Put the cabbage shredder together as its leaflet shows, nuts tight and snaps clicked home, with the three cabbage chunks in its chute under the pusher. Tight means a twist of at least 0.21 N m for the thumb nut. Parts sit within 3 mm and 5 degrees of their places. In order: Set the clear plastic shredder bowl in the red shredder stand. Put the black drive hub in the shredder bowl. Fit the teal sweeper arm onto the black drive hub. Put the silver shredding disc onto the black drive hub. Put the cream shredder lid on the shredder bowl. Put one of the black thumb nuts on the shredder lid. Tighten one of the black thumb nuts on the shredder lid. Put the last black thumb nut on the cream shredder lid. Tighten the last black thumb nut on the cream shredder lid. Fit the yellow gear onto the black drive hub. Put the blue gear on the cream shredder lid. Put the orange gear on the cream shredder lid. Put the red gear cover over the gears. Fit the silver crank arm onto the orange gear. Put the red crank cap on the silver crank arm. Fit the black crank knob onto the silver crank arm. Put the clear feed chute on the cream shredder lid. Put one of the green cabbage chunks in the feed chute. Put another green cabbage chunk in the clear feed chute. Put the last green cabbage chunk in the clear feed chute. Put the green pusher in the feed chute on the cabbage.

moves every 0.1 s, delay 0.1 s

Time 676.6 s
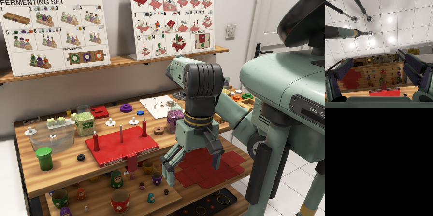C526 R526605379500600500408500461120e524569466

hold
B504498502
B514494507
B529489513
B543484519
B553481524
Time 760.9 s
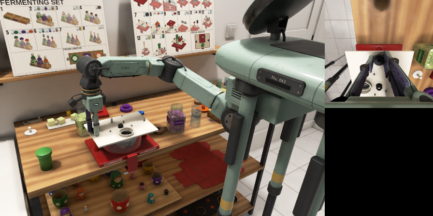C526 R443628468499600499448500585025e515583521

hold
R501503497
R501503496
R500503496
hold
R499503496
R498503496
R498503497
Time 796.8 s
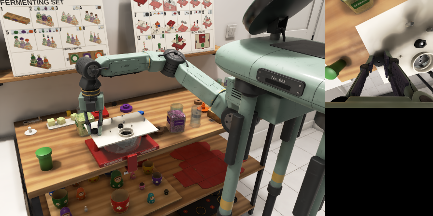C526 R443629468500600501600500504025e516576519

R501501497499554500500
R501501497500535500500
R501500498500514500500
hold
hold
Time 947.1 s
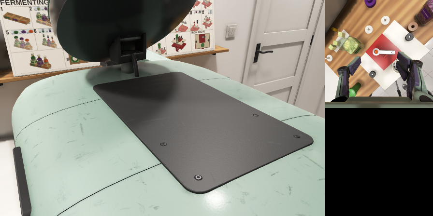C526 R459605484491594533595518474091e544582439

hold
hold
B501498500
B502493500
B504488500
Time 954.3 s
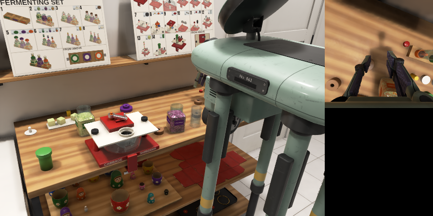C526 R562632610483596521559493580042e626604532

R510515526502480497500
R510514528502480497500
R509513529502480497500
R508512530502481497500
R508511532502481498500
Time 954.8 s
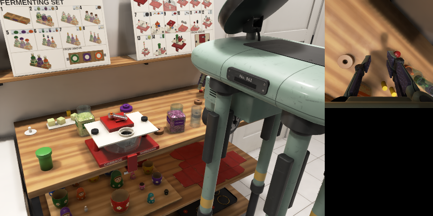C526 R567639624481597517526489596042e619606538

R509510532502481498500
R509510530502482498500
R506506519502489499500
hold
hold
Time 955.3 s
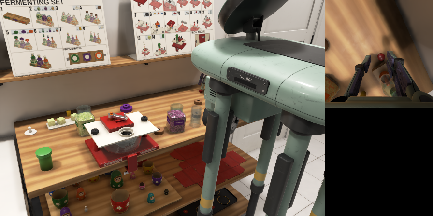C526 R571644637479597513500487599042e610606545

R500500500501500499500
hold
R499501501500500501500
R499506503500500505500
R499513506499500508500
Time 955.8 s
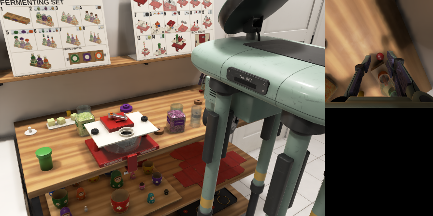C526 R571644637479597514499486599042e610606545

R499519506499500507500
R497518504
R497511501
hold
R500501500
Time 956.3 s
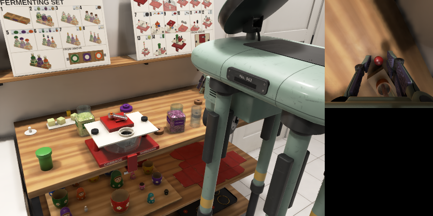C526 R570651639471595513500486599042e609611545

hold
hold
R500502500
R500503500
R500504500
R500500500
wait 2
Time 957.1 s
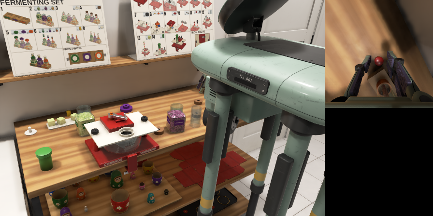C526 R570651639471595513500487599042e609611545

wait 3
R500500500500500500460
R500500500500500500460
R500500500500500500460
R500500500500500500464
hold
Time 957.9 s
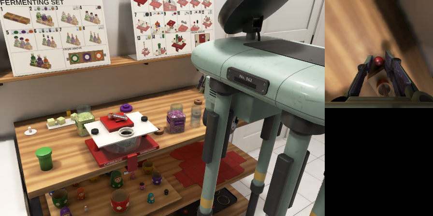C526 R570651639471595513500486599028e609611545

hold
R500500498500500500500
hold
hold
hold
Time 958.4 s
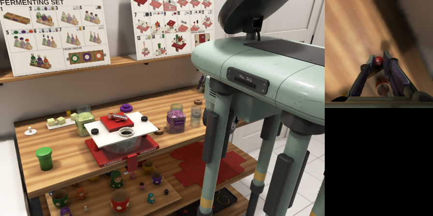C526 R570651640471595514500485599023e609611545

hold
hold
R502488497
R502477493499499500500
R497472481501496499500
R489477468502492499500
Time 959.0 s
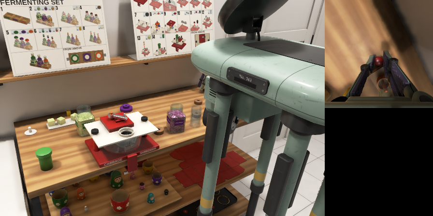C526 R570644636471595513497485599022e611608544

R480483458501489498500
R473484453500486497500
R468486452500484497500
R467487451499483497500
R467487451499483497500
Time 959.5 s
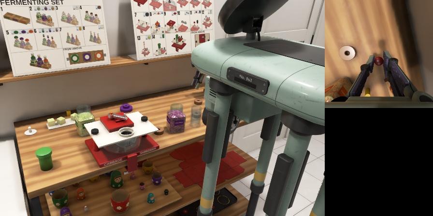C526 R558637616473596510476483596022e620607538

R467488452499483497500
R465489452499483497500
R466489453499483497500
R465488452499483498500e493487504
R465489452498483498500e492479503
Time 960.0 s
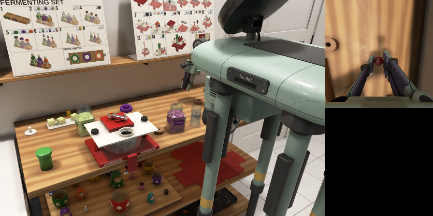C526 R540630592477597503449486585022e620604537

R464490452498483498500
R464490453498483498500
R464489452498482499500
R465490453498483499500
R464490453498483500500
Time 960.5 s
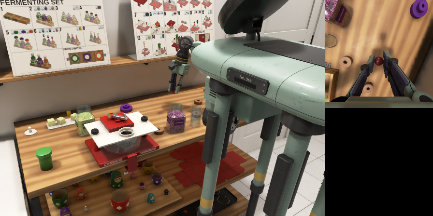C526 R522625568481598494425490566022e614596541

R464491454498483500500
R464491454498483500500
R463491453498483500500
R463491453497483500500
R463491454497483500500
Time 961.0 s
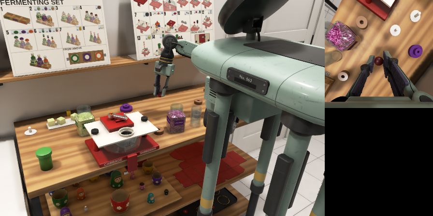C526 R503620545485598487409492541022e599591548

R463491454497483501500
R463492454497483502500
R463492456497483502500e453490505
R463492456497483502500e451491503
R462492454497483502500
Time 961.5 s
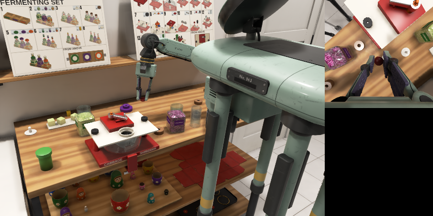C526 R483616522490597478401492512022e576587554

R463494455497483502500
R463495455497483503500
R463497455497484503500
R466500459497486503500
R472502466497488503500
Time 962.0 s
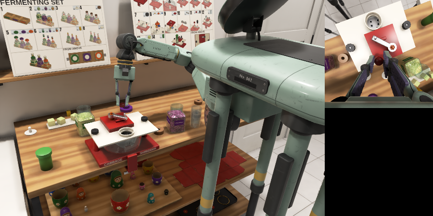C526 R463613499494596471402489483022e548585553

R484503480498493502500
hold
R500500500
hold
hold
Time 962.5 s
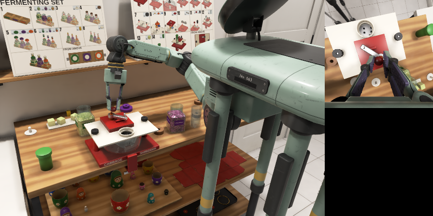C526 R457614492495595468404486474022e537586551

R498501499
R497501497
R496502496
R497502497500500501500
R498503498
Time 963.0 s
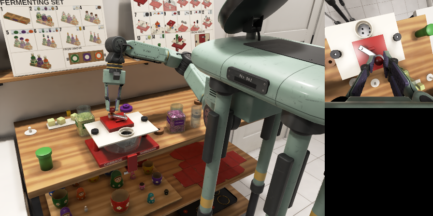C526 R456615491494595468404486475022e535586550

R499503499
R500504499
R500504500
R500503500
hold
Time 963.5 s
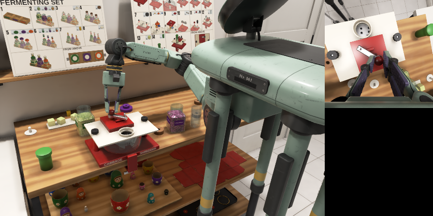C526 R456617490494595468404485475022e535587550

hold
hold
R500503500
R500506500
R500507501
R500509501
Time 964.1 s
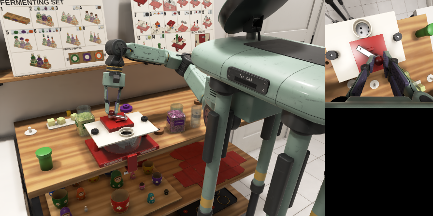C526 R456617490493595468404485475022e536587551

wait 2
R500505500
R500501500
R500499500
R500497500
R500496500
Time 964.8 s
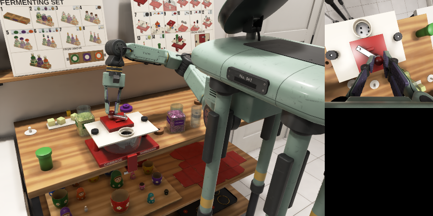C526 R456617490494595468404485475022e535587551

R500498500
R500501500
R500503500
hold
hold
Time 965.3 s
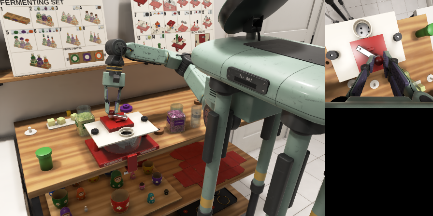C526 R456617490494595468404485475022e535587551

hold
R500500500500500500510
hold
hold
hold
hold
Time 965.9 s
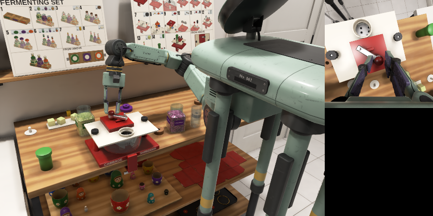C526 R456617490494595468404485475033e536587551

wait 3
R500489503500500500513
R502478507
R508474510500501499500
R516480512501503499500
R530489518501507498500e533490506
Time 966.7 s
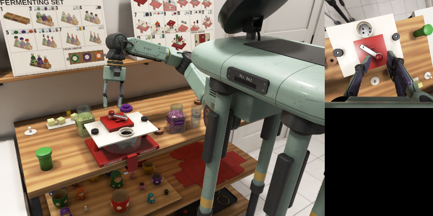C526 R457610493494595468404486475046e537584550

R543496522502509497500e547496510
R549501524502511497500e553503511
R552504524501511497500e557506509
R551505524501511497500
R551506524502511496500
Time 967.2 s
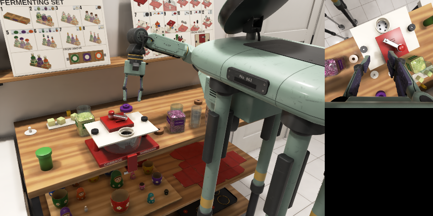C526 R478608503492596472401489491046e560583554

R551507523502511496500
R551507523501511497500e559509493
R552507524501511497500e566498483
R553507525501511497500e565499478
R551507523502511497500e563497472
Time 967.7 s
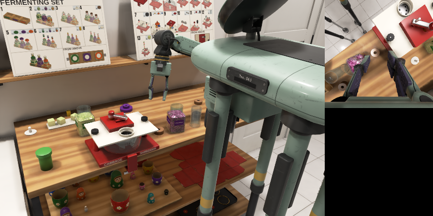C526 R505612514491597476401494511046e592587550

R550507523502511497500e561498467
R552507524502511497500e558495460
R552507524501511497500e554495456
R551508523501511497500e551491450
R551508523501511497500e544495451
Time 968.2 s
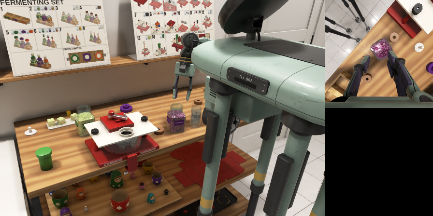C526 R532615526491598480405497530046e622586531

R551507523502511498500e537494449
R551507524502511498500e531497452
R552508524502511498500e526492450
R551508524501511498500e521498457
R550508524502511498500e516503465
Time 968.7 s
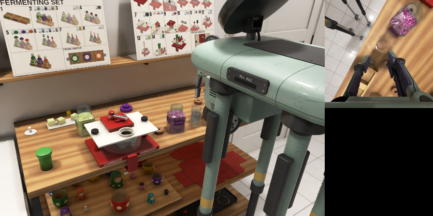C526 R562620538490598484414499550046e643583500

R550508524502511498500e512497465
R552509524502511498500e509495467
R552509524501511498500e508501475
R551509525501512498500e507507483
R551509525502512498500e505506486
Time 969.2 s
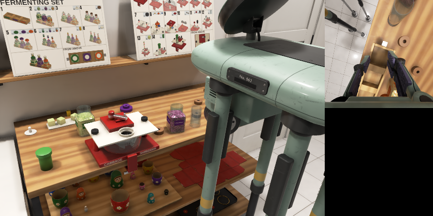C526 R588624549489599488425500566046e648585485

R551509525502512498500e501494485
R550509525501511498500e500491489
R551509525501511498500e500496495
R550509524502511499500
R550509524502512499500
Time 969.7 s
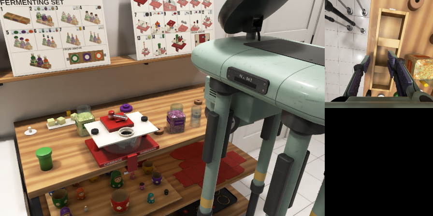C526 R612628560489599491439501579046e648583481

R550509524501512498500
R550510524500511498500
R551511525501512498500
R550512524501512499500
R549514524501512499500
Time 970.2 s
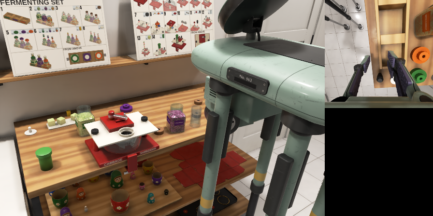C526 R642633572489599495459500591046e648588487

R543515522501510498500
R535514518501508498500
R520509511501505499500
hold
hold
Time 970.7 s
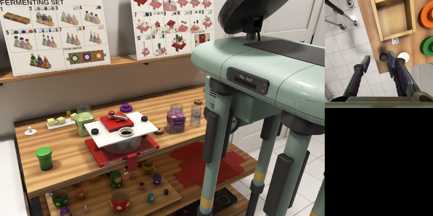C526 R660639579489599497472500596046e647592494

R498500502
R499501503500500499500
R500504507
R500509511
R499514509
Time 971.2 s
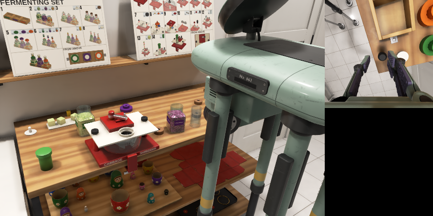C526 R660640581490599497472500596046e647592496

R499517505
R499517501
R499515500
R499509499
hold
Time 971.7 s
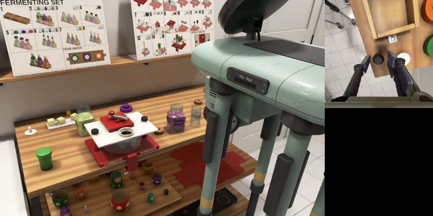C526 R659648583490599497472500596046e647596497

hold
hold
R500500501500500500460
R500500500500500500460
R500500500500500500460
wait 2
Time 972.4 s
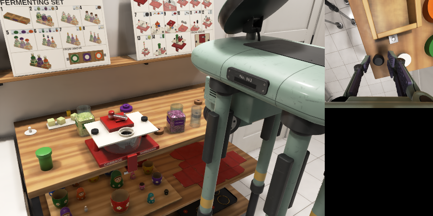C526 R659648583490599497472500596043e647596496

R500500500500500500460
hold
hold
hold
hold
